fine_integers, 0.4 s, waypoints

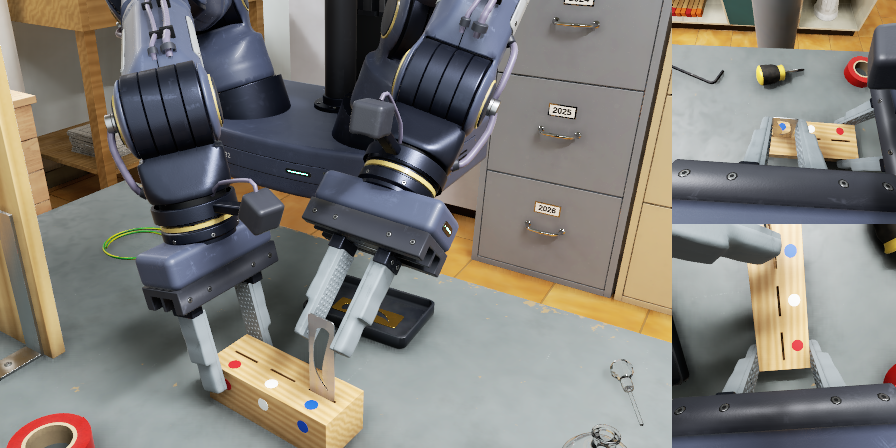R 554 267 31, 2 25 -97, 100 -7 0, 49. L 553 362 97, 71 -5 -70, -7 -100 0, 24. Camera 912 602 398, -76 -49 -44, -54 84 0
55440,26719,3115,-21623,-20106,-2791,4944,55306,36239,9717,28715,-1077,11977,2429

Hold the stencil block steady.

55426,26704,3123,-21593,-20145,-2842,3964,55302,36245,9317,28691,-1169,11889,0
